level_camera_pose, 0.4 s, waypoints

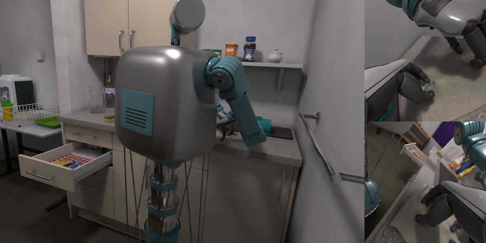R 222 396 1204, -2 100 3, -86 -3 50, 33, tips 15 23 124, 21 69 125, 4 72 125. L 289 396 1315, 2 100 -3, -86 3 50, 23, tips 16 -28 124, 22 -64 125, 4 -69 125. Base. Camera 706, 1 25 97, 100 -5 0
R556599551498600503414497550033t500500500i500500500m500500500 L572599579502600497414503550023t500500500i500500500m500500500 B500500500

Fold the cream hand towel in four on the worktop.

R556595551498600503414497550036t500497500i500504500m500502500 L572595579502600497413503550028t499505500i499496500m500498500
